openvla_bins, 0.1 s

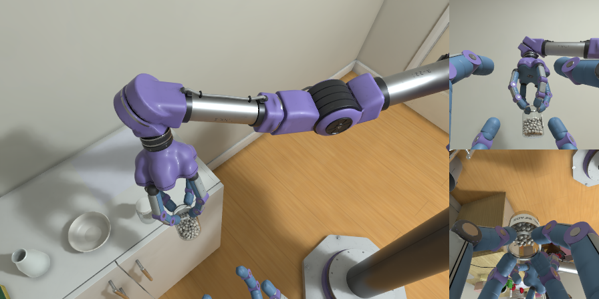R -97 132 723, 17 80 58, 90 11 -42, 35, tips 0 -27 178, 26 0 178, 0 27 179, -28 0 179. L 24 288 628, -43 -88 -21, 88 -36 -31, 109, tips 0 64 179, 64 0 179, 0 -64 179, -64 0 179. Camera 960, 3 -54 -84

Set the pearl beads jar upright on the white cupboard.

126 124 142 132 115 123 26 128 128 128 128 128 128 128 128 128 128 128 128 129 128 127 128 128 128 143 128 128 128 128 128 128 128 128 128 128 128 128
